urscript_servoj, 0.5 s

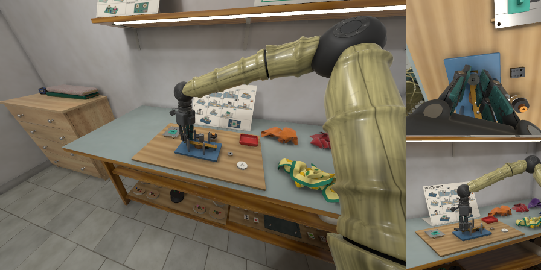R joints 132 19 52 98 -50 -68 14, 730 -1 79, 0 1 -100, 67 -74 -1, 22. Torso joints 396. Base. Head -7 32. Camera 139 -11 466, 84 -10 -54, -12 -99 0
servoj([2.3111, 0.3381, 0.8994, 1.7027, -0.8751, -1.1883, 0.2463])
rq_move(204)
set_torso([0.396])
set_base([0.000, 0.000, 0.0000])
set_head([-0.1229, 0.5660])

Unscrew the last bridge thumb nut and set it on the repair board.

servoj([2.1858, 0.4150, 1.0752, 1.7043, -1.0216, -1.3108, -0.7207])
rq_move(216)
set_base([0.000, 0.000, 0.0001])
